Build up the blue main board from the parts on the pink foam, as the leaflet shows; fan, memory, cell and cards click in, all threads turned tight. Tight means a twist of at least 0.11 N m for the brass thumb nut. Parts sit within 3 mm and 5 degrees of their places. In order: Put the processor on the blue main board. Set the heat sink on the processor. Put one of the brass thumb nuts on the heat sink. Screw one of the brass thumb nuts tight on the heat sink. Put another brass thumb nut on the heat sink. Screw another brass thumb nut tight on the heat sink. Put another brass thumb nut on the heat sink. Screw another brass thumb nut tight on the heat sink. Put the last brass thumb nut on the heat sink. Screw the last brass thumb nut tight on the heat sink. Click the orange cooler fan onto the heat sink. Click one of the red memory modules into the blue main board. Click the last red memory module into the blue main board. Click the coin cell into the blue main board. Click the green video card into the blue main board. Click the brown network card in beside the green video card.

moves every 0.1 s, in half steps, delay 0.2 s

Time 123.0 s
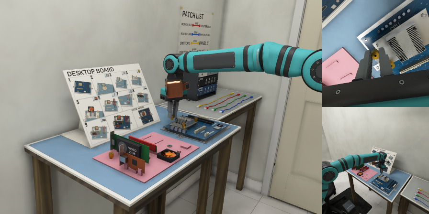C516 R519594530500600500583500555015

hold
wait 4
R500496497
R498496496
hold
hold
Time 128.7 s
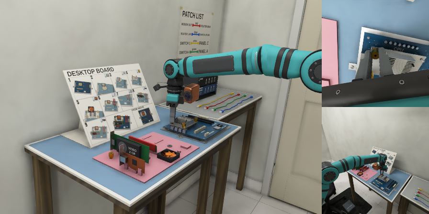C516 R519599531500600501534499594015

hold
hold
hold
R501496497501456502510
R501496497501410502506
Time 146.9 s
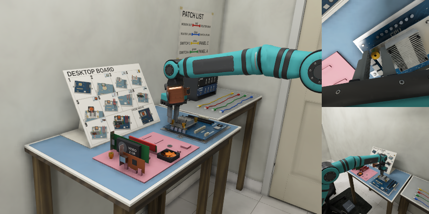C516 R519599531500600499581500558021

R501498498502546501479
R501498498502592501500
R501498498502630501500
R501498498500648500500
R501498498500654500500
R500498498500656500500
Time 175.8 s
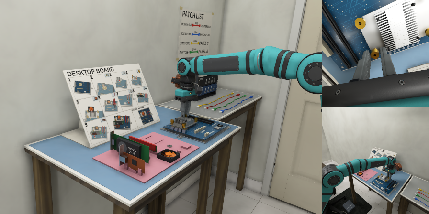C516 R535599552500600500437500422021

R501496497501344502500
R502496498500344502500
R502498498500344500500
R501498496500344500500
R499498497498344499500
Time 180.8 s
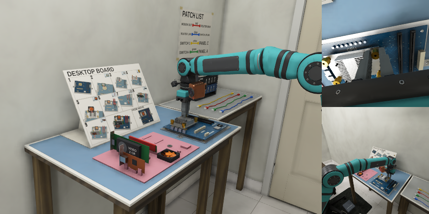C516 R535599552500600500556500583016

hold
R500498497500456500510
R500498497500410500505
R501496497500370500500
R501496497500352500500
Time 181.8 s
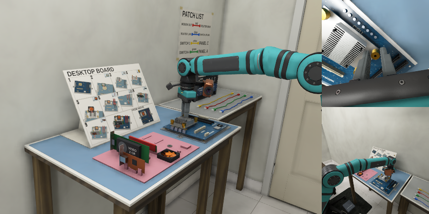C516 R535599552500600500450500586021

R500498497501344501500
R500496497501344502500
R501496497500344500500
R502496498502344500500
R500496498502344500500
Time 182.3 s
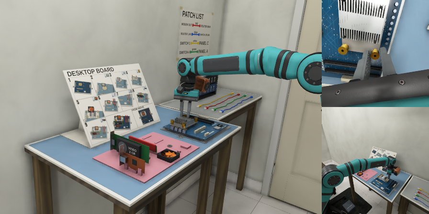C516 R535599552500600500400500502021

R500498498502344500500
R501496498500344500500
R501498498500344500500
R500496497499344501500
R501496497498344501500
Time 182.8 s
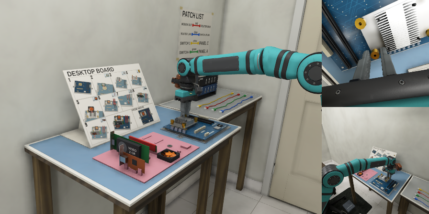C516 R535599552501600500438501422021

R501496497498344501500
R502496498500344500500
R500498498500344502500
R501498498499344502500
R501496498500344500500
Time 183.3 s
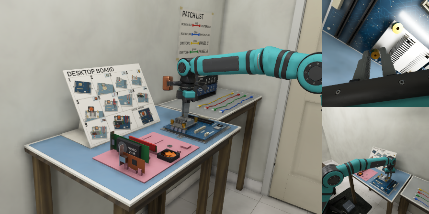C516 R535599552501600500534500406021

R501496498500346500500
R500496497499346498500
R501498497499344498500
R501498498499344498500
R500498496500364500500
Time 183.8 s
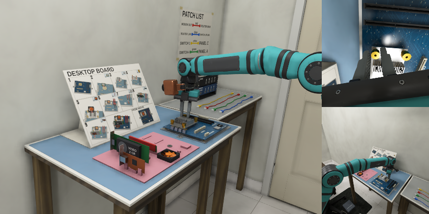C516 R535599552500600500599500489021

R500496496500408500500
R501496498498450499500
R501496498
hold
hold
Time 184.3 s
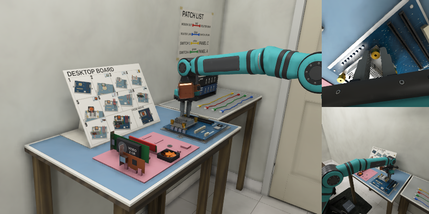C516 R535599552500600500588500547021

hold
hold
R499498497502546501479
R499498497502590501500
R499498497502630501500
R501498498500648500500
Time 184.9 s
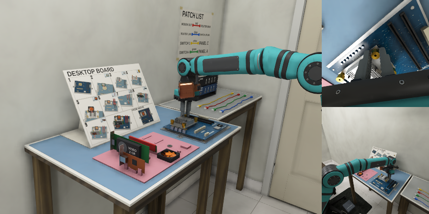C516 R535599552500600500591500541015

R500498498500654500500
R500498498500656500500
R500498498502656500500
R501498497503656501500
R500498497503656500500
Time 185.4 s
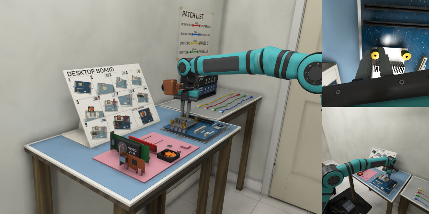C516 R535599552500600500586500449015

R500498497501656501500
R499498497502656501500
R499498497502656501500
R500498498502656500500
R500498498502656500500
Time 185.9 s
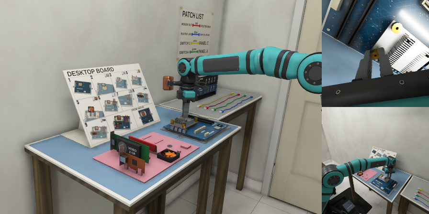C516 R535599552500600500512500401015

R499498498502656499500
R501498497502656499500
R500498497500656500500
R500498497500656500500
R499498497500656500500
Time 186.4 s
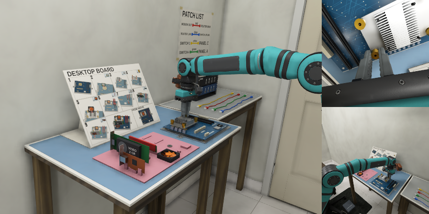C516 R535599552500600500422500438015

R501498498500656500500
R500498498500656500500
R500498498500656500500
R499498498500656500500
R501498497500656500500
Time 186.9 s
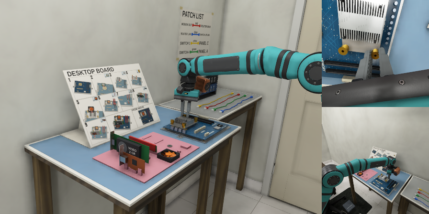C516 R535599552500600500410500543015

R500498497500656500500
R499498497500656500500
R499498497500656500500
R500498498500656500500
R500498498500636500500
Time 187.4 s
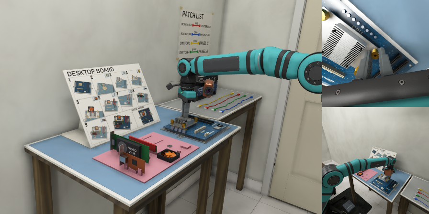C516 R535599552500600500480500598015

R500498498500592500500
R501498497501550502500
hold
R501498497
hold
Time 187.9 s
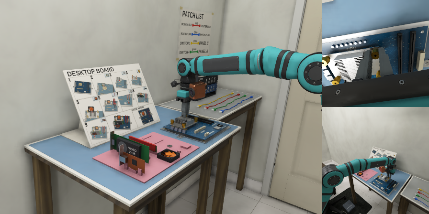C516 R535599552500600500556500583015

hold
R501498497500500500500
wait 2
R501498497500454500510
R501498497500410500506
R501498497500370500500
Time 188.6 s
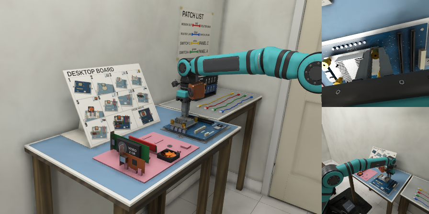C516 R535599552500600500555500583016

R501496497500354500500
R499496498500346500500
R500496498500344500500
R500498498502344500500
R501498498503344499500
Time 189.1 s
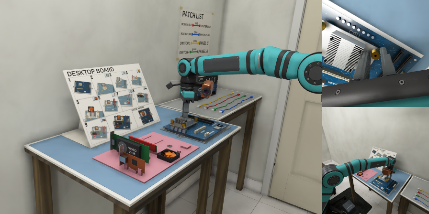C516 R535599552500600500468500595021

R501496498503344499500
R500496497501344499500
R500496497500344500500
R501496497500344500500
R502496498500344500500
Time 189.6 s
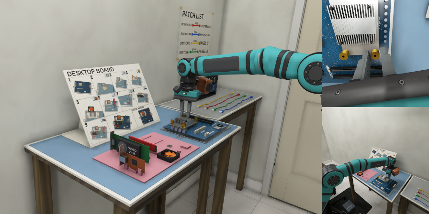C516 R535599552500600500405500532021

R500496498502344500500
R500498498502344500500
R499498497501344503500
R501498498499344502500
R500496497499344501500
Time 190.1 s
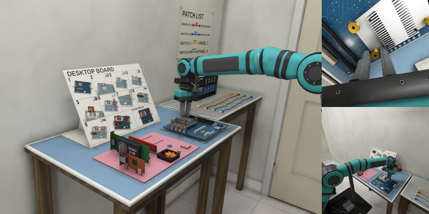C516 R535599552501600500423501436021

R501496497500344500500
R501496497500344500500
R502496498500344500500
R502496498500344500500
R501498498500344500500
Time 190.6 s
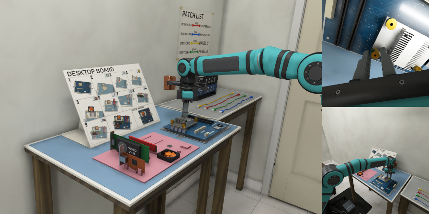C516 R535599552500600500524500403021

R499498497500344500500
R500498497500344500500
R500496497499344498500
R501496497499346498500
R501496498499346498500
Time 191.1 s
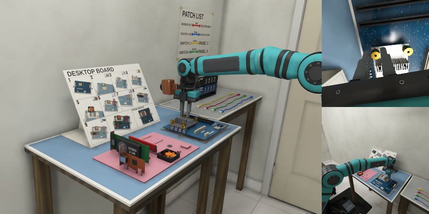C516 R535599552500600501592500460021

R500498498498366500500
R500496498498406500500
hold
hold
hold
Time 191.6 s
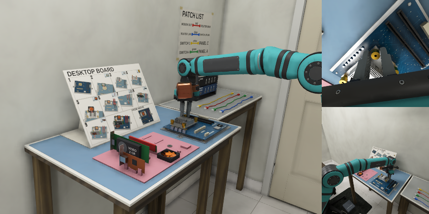C516 R535599552500600500589500546021

hold
hold
R502498496502546501479
R502498496502590501500
R502498496502630501500
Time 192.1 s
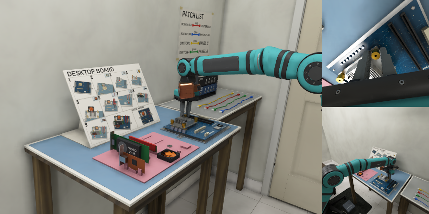C516 R535599552500600500588500548021

R501498496500648500500
R501498496500654500500
R500498496500658500500
R499498496500658500500
R501498497501656502500
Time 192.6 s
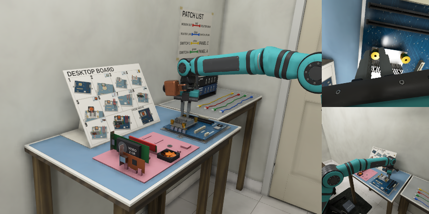C516 R535599552500600500595500468015

R500498497501656502500
R501498499501656501500
R501498498502656501500
R501498498502656501500
R500498498502656500500
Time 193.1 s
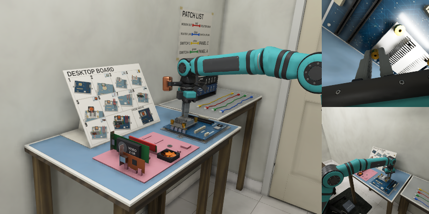C516 R535599552500600500522500402015

R500498498500656500500
R501498497500656500500
R501498497500656500500
R500498497500656500500
R501498496500656500500
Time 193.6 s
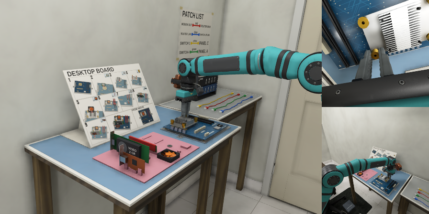C516 R535599552499600500422500438015

R500498496500656500500
R501498496500656500500
R500498496498656500500
R499498496498656500500
R501498497498656501500
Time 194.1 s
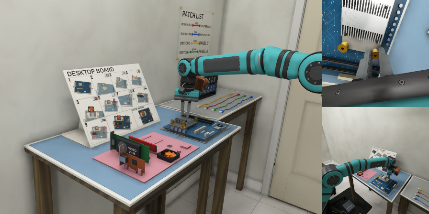C516 R535599552500600501406499534015

R501498497498656501500
R500498497499656501500
R499498497499656502500
R499498497499656502500
R498498498500656502500
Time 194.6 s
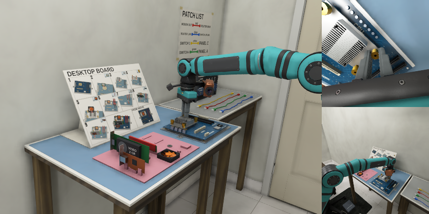C516 R535599552500600501480499598015

R500498498500636502500
R500498498500594502500
hold
hold
hold
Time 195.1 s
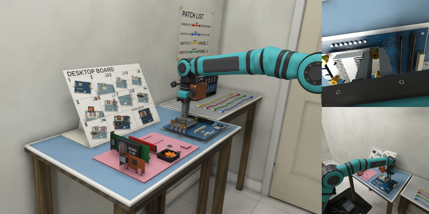C516 R535599552500600500555499583015

hold
hold
R500498497500454500510
R500498497500410500506
R501498497500370500500
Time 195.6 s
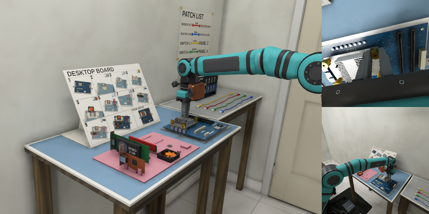C516 R535599552500600500555500583016

R501496497500352500500
R501496498500346500500
R500496498500344500500
R500498498500344500500
R501498498502344501500
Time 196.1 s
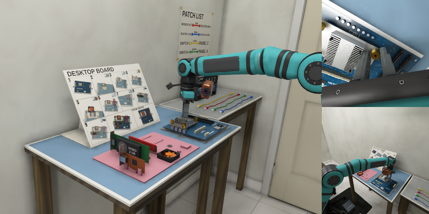C516 R535600552500600500478500598021

R499498497503344499500
R500496497503344500500
R500496497502344499500
R501496497500344500500
R501496498500344500500
